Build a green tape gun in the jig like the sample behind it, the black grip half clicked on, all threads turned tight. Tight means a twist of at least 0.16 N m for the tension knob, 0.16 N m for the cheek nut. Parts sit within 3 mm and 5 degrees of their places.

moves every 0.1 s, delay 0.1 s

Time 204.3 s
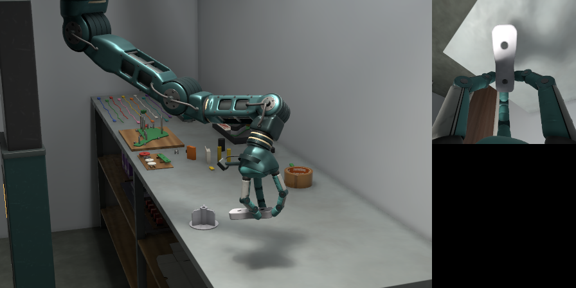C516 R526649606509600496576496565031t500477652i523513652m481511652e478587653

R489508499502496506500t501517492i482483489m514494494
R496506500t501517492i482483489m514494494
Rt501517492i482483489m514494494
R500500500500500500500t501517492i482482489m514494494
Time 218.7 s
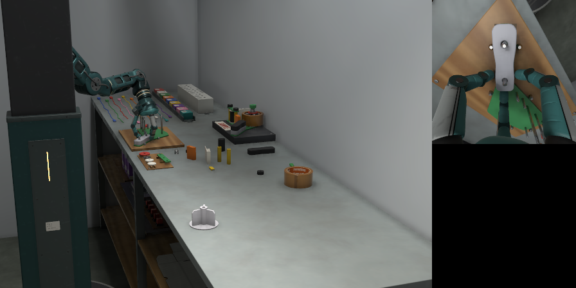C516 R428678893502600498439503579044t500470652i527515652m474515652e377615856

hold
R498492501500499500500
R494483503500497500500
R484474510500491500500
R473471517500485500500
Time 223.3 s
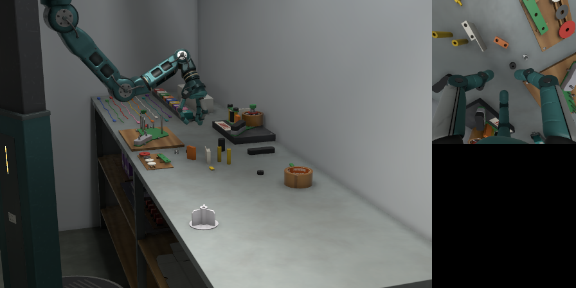C516 R482652846500600500436500577044t500470652i527515652m474515652e414617836

B505499424
B504499427
B504500431
B504500435
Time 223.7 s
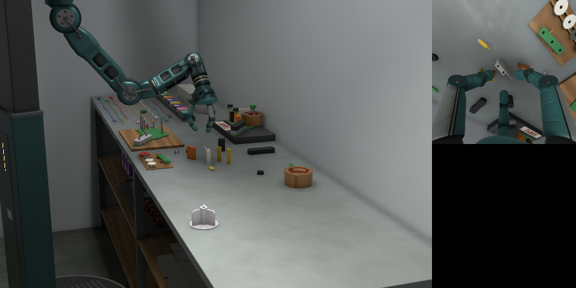C516 R490651818500600500454500589044t500470652i527515652m474515652e421618823

B504500441
B503500447
R500500501 B502500453
B502500459
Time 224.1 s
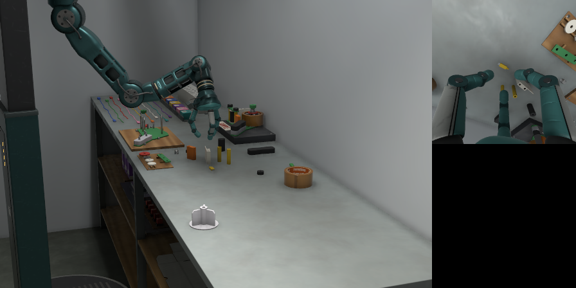C516 R492652797500600500469500595044t500470652i527515652m474515652e425618812

B502500465
B502500472
R500500501 B501500479
B501500487
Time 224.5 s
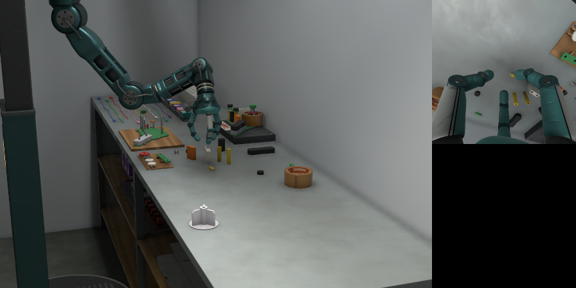C516 R492652786500600500477500597044t500470652i527515652m474515652e426618806

R500500502 B500500494
hold
hold
hold
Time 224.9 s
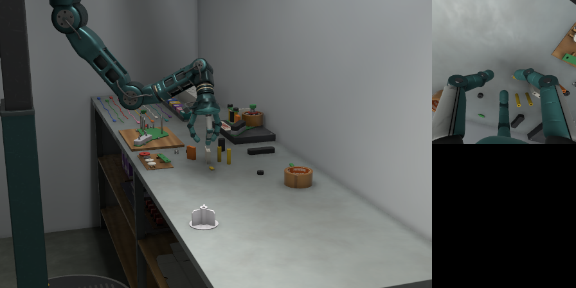C516 R492652785500600500478500598044t500470652i527515652m474515652e426618806

R505498506499496500500t500504500i497498500m503498500
R511494514499492500500t500505500i496498500m504498500
R518490525498487499500i496498500
R524487533497482498500t500505500i496498500m504498500
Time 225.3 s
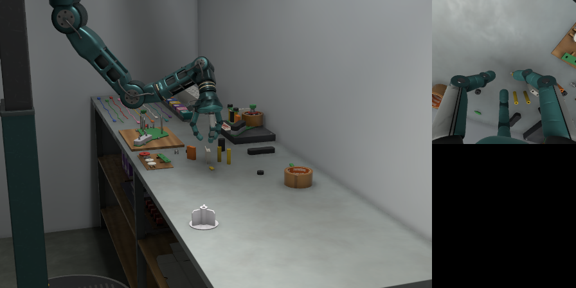C516 R496649790500600498468502595036t500474652i523513652m477513652e428616809

R529484540496478498500t500505500i496498500m504498500
R533482544495475498500t500505500i496498500m504498500
R534481546496474497500t500505500i496498500m504498500
R534481545497474496500t500505500i496498500m504498500
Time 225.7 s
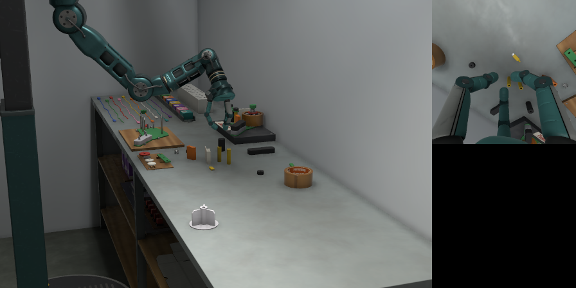C516 R509642808505600493438509578025t500481652i519511652m482511652e434610818

R534481545497475496500t500505500i496498500m504498500
R533481545497475496500t500505500i496498500m504498500
R533482545498474495500t500505500i496498500m504498500
R534482545498474495500t500505500i496498500m504498500
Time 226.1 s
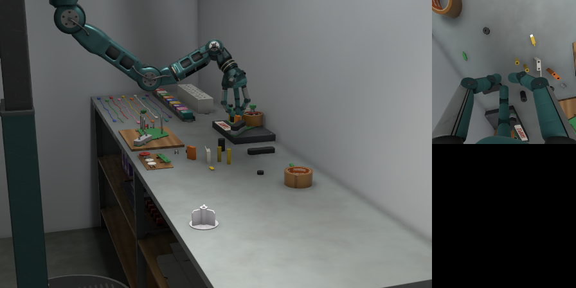C516 R523634827513599492414516549014t500487652i515508652m486508652e440602826

R534482545499474495500t500505500i496497500m504498500
R534481545499474494500t500505500i496497500m504498500
R533481543500475494500t500505500i495497500m504497500
R531483541500476495500t500504500i495497500m504497500
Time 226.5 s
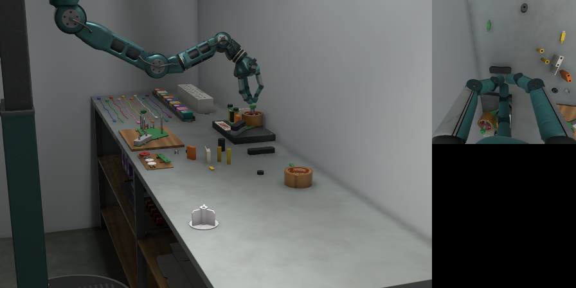C516 R537627846522597496404523514003t500493653i510506653m490506653e446590832

R525488533500481496500i495497500m505497500
R519495524501486496500t500501499i497498499m504498499
R511501513501492497500t500506497i494496496m506497496
R506505505501496499500m506497496
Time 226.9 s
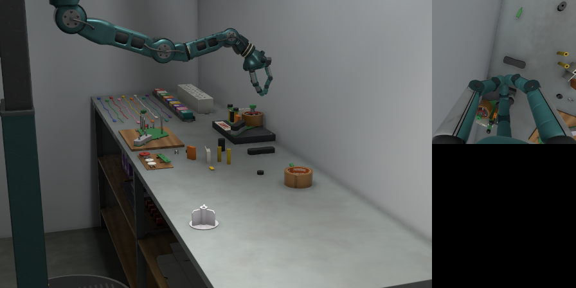C516 R545624857527596501404527493000t500493653i508504653m492504653e450580835

hold
hold
hold
hold
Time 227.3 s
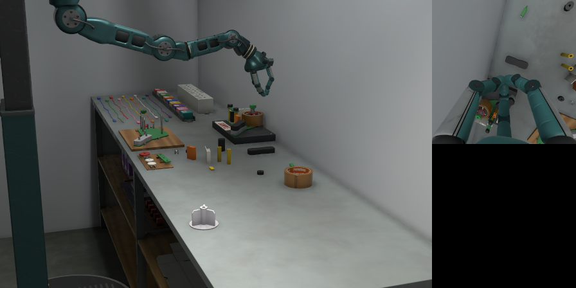C516 R546625858527596502404527492000t500494653i508504653m492504653e451579834

hold
hold
Rt500505497i495497497m505497497
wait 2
R500501500t500504498
R500505500e500506500
R500511500m504498497e500512500
R500516500e500518500
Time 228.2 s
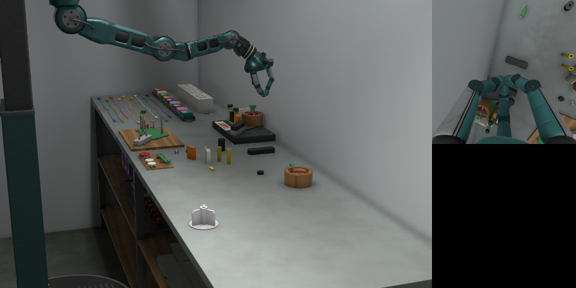C516 R546626857527596502404527493000t500494653i507504653m493504653e451581834

R500520500e500522500
R500525500i496498498e499525500
R500530500e499525500
R500528500e500524500
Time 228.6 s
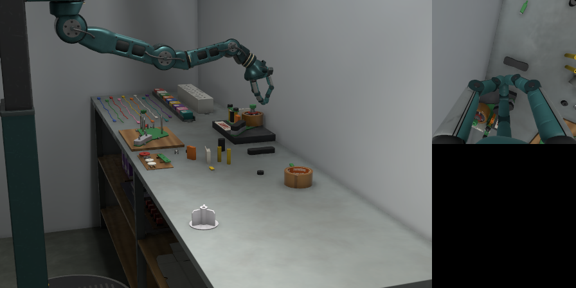C516 R546636857527596502404527492000t500494653i508504653m492505652e451591834

R500526500e500524500
R501523500e500524500
R500524500m504498498e500524500
R500523500e500524500
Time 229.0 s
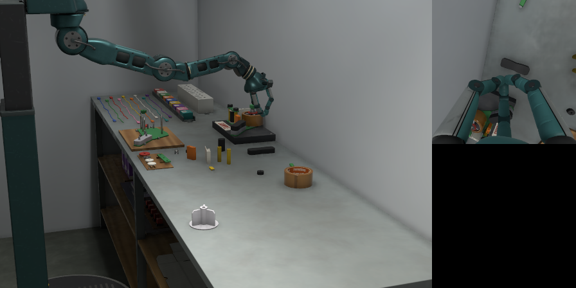C516 R546647857527596502404527492000t500494653i508504653m492505652e451601834

R500522500t500503498e500524500
R500523500e500524500
R500523500e500524500
R500523500e500524500
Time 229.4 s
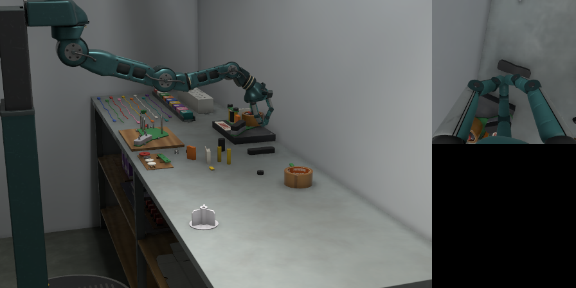C516 R546657857527596502404527492000t500493652i508504653m492505652e451611834

R500522500e500523500
R500523500e500523500
R500523500e500523500
R500523500e500524500
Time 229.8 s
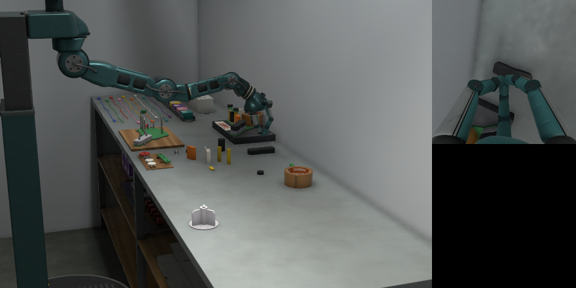C516 R546667857527596502404527492000t500493652i508504653m492505652e451621834

R500520500e500523500
R500515500i497498498e500521500
R500509500e500513500
hold
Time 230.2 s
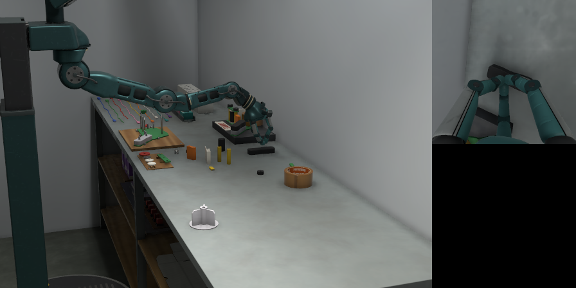C516 R546674857527596502404527492000t500493652i508504653m492505652e451629834

hold
hold
hold
R499505501
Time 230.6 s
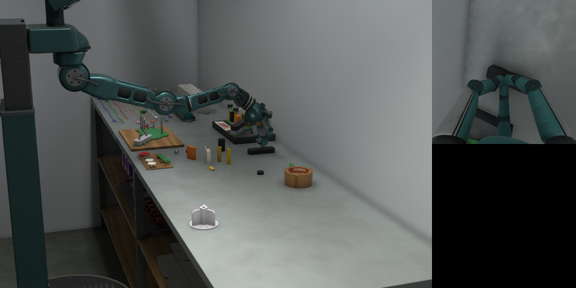C516 R546675857527596502404527492000t500493652i508504653m492505652e451629834

R498507502500499499500
R498507502
R499505501
R500503500t500503498i497498498
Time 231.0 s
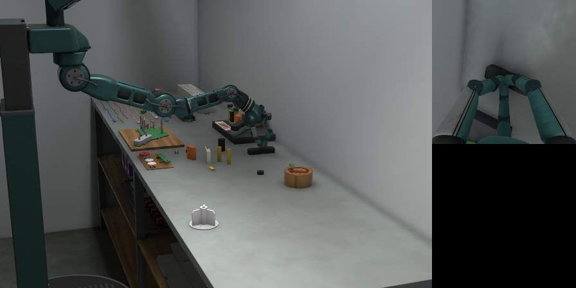C516 R545677858528596503404528492000t500493652i508504653m492505652e450631834

hold
hold
R500501500
hold
R500502500
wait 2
R493503502499500503500
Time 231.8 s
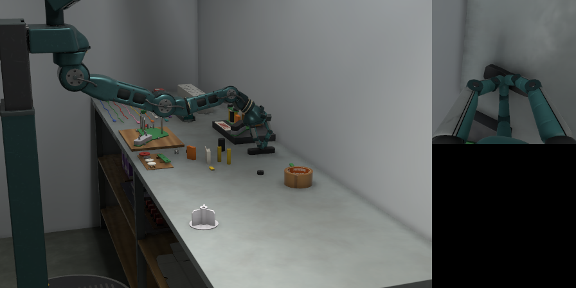C516 R545677858528596503404528492000t500493652i507504652m492504652e450631834

R486503504499500505500
R481503505500500505500
R479503505500500505500
R479503505500500506500
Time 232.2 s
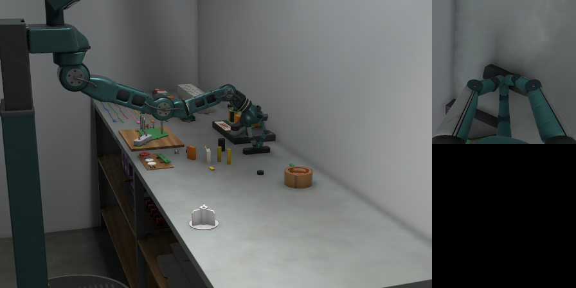C516 R539677860523597502403523492000t500493652i507504652m492504652e447636835

R479503505499500507500
R479503505499500506500
R480503505499500506500t500503498
R485500504500500505500
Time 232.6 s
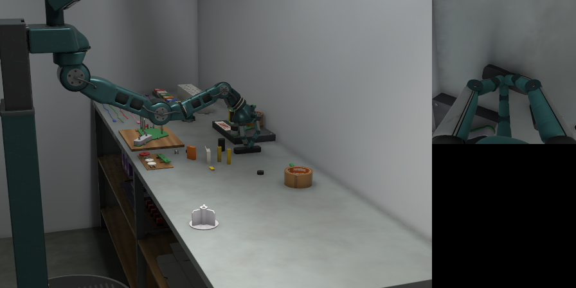C516 R530677861515599501401515491000t500493652i507504652m492504652e445640836

R490497503
R495494502
R498493501500500501500
R500494500
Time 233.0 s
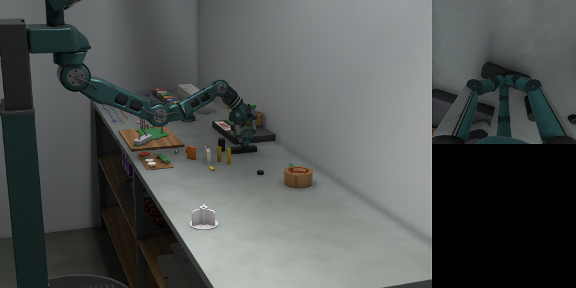C516 R527676862512599501401512491000t500493652i508504652m492504652e444640837

hold
R500499500
R500499500
hold
hold
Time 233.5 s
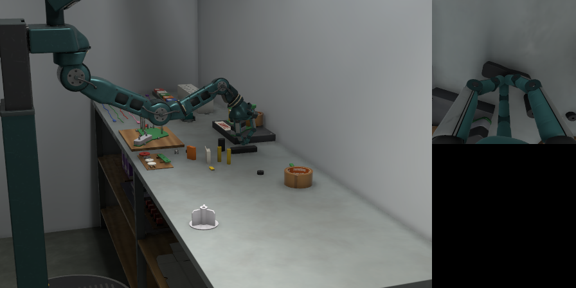C516 R527675862512599501401512492000t500493652i508504652m492504652e445640837

hold
hold
hold
R500499500
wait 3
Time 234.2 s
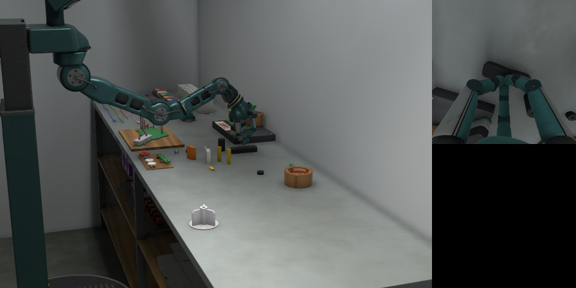C516 R527675862512599501401512492000t500493652i508504652m492504652e445640837

R499500500500504500500t500500499i500500499m501499499
R497499499500509501500t500488501i510505501m492505501
R494498499500515502500t500476501i520511501m481511501
R492498498500521503500t500475501i521512501m479512501
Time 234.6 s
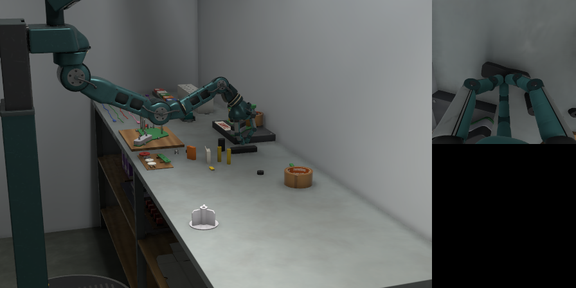C516 R526674862510599500401510504020t500481653i516509653m485508653e445639838

R490498497500526504500
R489497497501530505500t500494500i507504500m493504500
R489497497501531504500i502501500
R490497497501529504500t500501500
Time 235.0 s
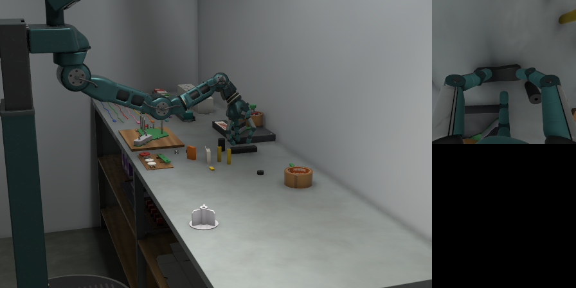C516 R522673860504600498410504543052t500465653i530517653m471517653e446634842

R492499497501523503500
R494500498501518502500i499500500
R495504499501512501500
R497505500501506501500t500501500m501500500
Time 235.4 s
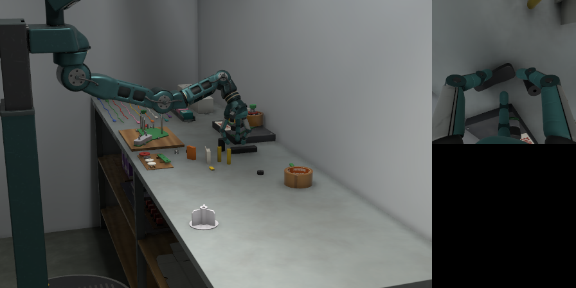C516 R519673860501600500425501566051t500466653i529517653m471517653e447629844

R499505499500502501500
R500503499500501500500i499499500
R500502500
hold
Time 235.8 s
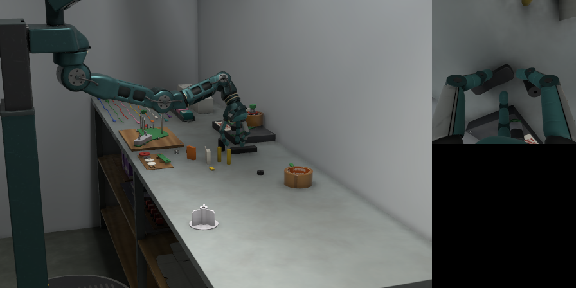C516 R519675859500600500427500568049t500467653i529516653m471516653e447630844

hold
R500500500
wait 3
R500507499
R500513499
R499515499500500501500
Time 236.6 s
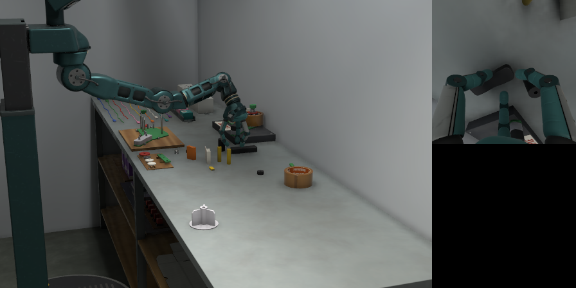C516 R519677859500600500427500568049t500467653i528516653m471516653e446631844

R499513500
R500510500
R500507500
hold
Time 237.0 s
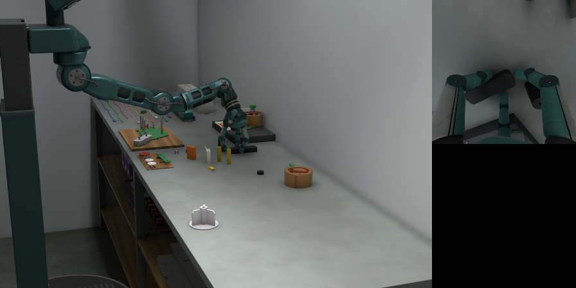C516 R518682859500600500427500568049t500467653i528516653m471516653e446631843

R500501500
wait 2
Rt500506500i495497500m505497500
hold
Rt500506500i495497500m505497500
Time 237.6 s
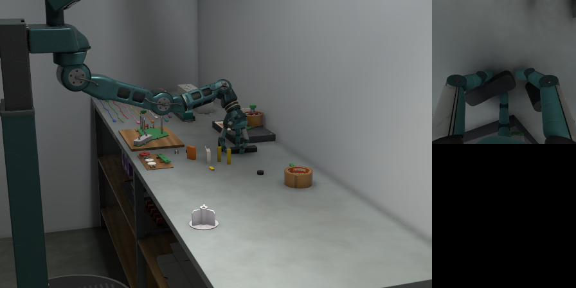C516 R518682859500600500427500568044t500470653i526515653m474515653e446631843

Rt500506500i495497500m505497500
Rt500506500i495497500m505497500
Rt500500499i497498499m501499499
Rt500512494i484491492m516490492
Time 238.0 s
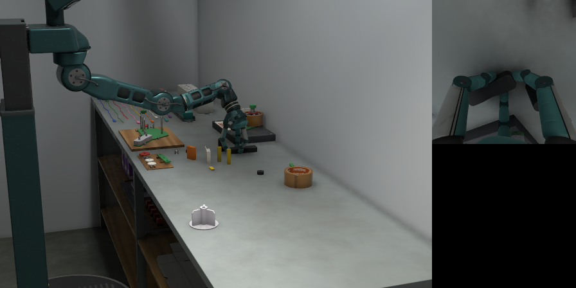C516 R518682859500600500427500568036t500474653i522513654m476514654e446631843

Rt500525487i471483481m530483481
Rt500528485i468481477m534480477
Rt500523489i474485484m528483483
hold
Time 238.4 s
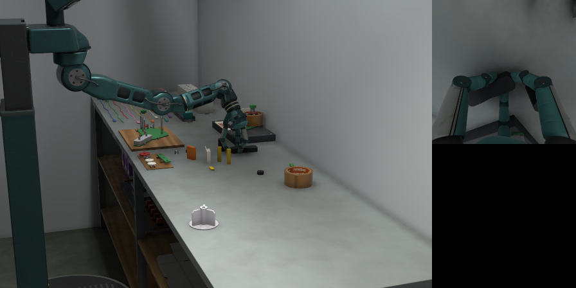C516 R518682859500600500427500568031t500476652i519511651m478513652e446631843

hold
R500498500m528483483
R500494500e500494500
R500487500e500487500
R500479500e500481500
R500474500e500479500
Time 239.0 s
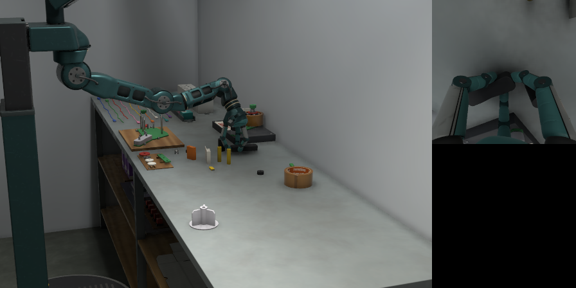C516 R518679859500600500427500568031t500476652i519511651m478513652e446627843

R500476500e500480500
R500481500e500482500
R500483500e499483500
R500483500e499483500
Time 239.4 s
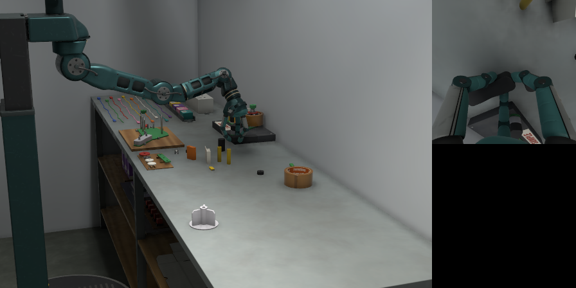C516 R518669859500600500427500568031t500476652i519511651m478513652e446619843

R500482500i475486485m528482483e499483500
R499483500m528482483e499483500
R500481500m528482483e499481500
R500482500m528482483e499481500
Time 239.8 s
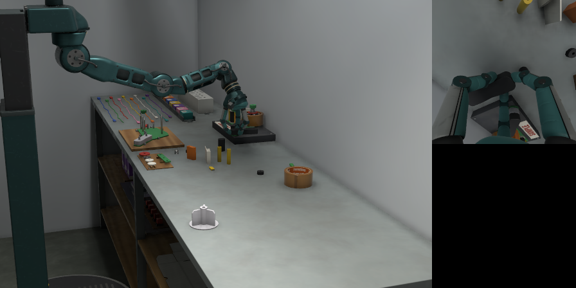C516 R518662859500600500427500568031t500476652i519511651m478513652e446611843

R500482500m528482483e500481500
R500481500m528482483e500481500
R500481500m527482483e500482500
R500482500m527482483e499483500
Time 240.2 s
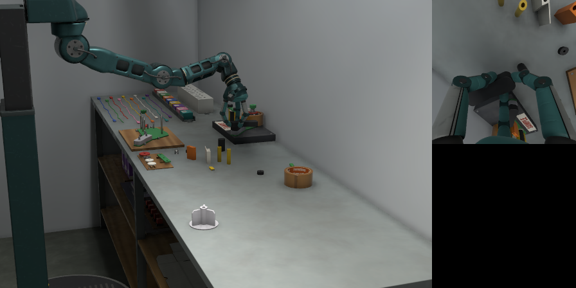C516 R519654859500600500427500568031t500476652i519511651m478513652e446603843

R500483500m527482483e499483499
R500486500m527482483e499483499
R500492500m527481482e499488499
Rm527481482e499494499
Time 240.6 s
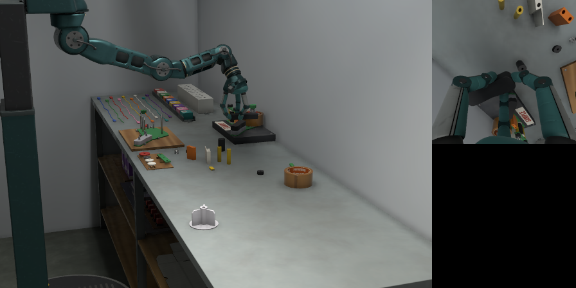C516 R518647859500600500427500568031t500476652i519511651m478513652e446597843

Rm527481482
R500500500m527481482
Rm527481482
Rm527481482
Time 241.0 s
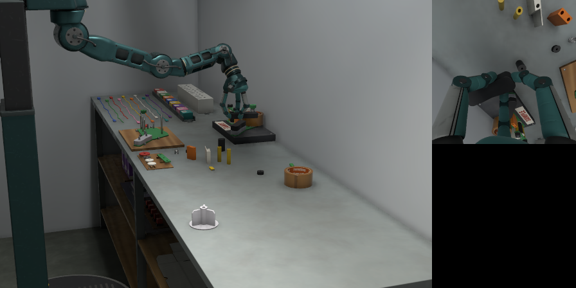C516 R518648859500600500427500568031t500476652i519511651m478513652e446596843

R494500501500498500500m527481482
R485502503500496500500m527481482
R471506506500493500500m527481482
R459508508500489500500m527481482
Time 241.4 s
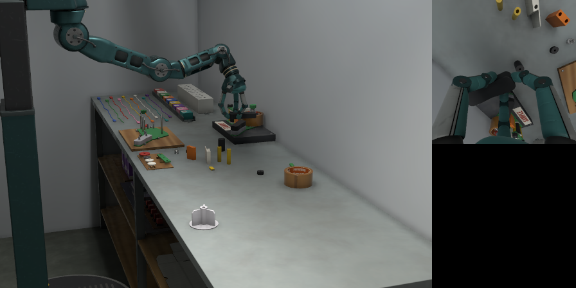C516 R514648860500600500424500565031t500476652i519511651m478513652e441606843

R449510509500487500500t499524488i474485484m529480481
R442510511500485500500t499527486i470483480m532478477
R438511512500484500500t499530484i467481477m535476474
R437512512500483500500t499531482i466480475m536475472
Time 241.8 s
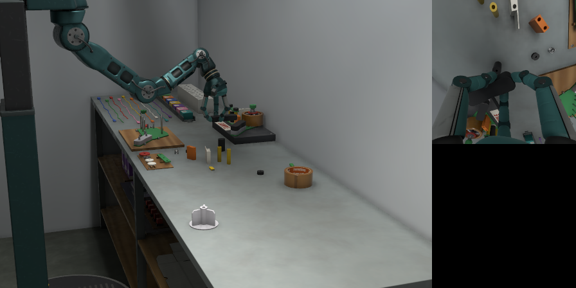C516 R492652864501600500413500549030t500476652i519511651m478512652e424627841

R438512512500483501500m536475472
R437512512500483501500m536475472
R438511512501483501500m536475472
R437512512501483501500i467481476m536475472
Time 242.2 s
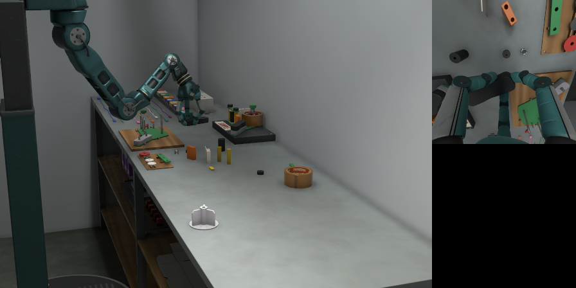C516 R466658868501600500404501526030t500477652i519511651m478512652e405639837

R437512513500483500500m536475472
R438512513500484500500t499531483m536475472
R440511512500484501500t499531483m536475472
R443511511500485501500m536475471
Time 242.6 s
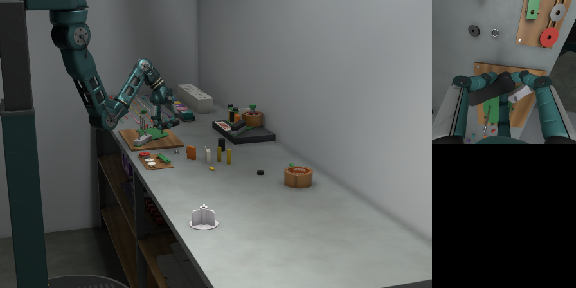C516 R440663873501600501400501502030t500477652i519511651m478512652e389646831

R453511509501487501500t499531482m536475471
R467511507501491501500t499531482m536475471
R481510505500495501500t499531482m536475471
R492507503500498501500t499526487i473484483m531477478
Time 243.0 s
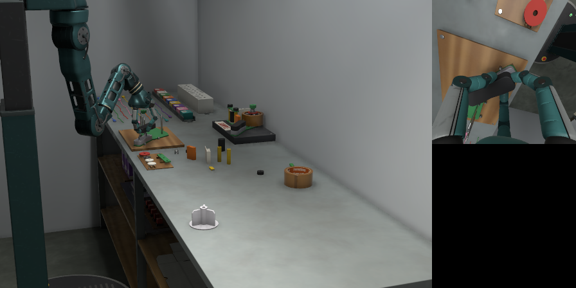C516 R422667876501600501401501486030t500477652i519511651m478512652e381649825

R498505501t499522489i477487487m527479482
R500503500t499523489m527479482
Rt499523489m527479482
R500500500t499523489m527479482
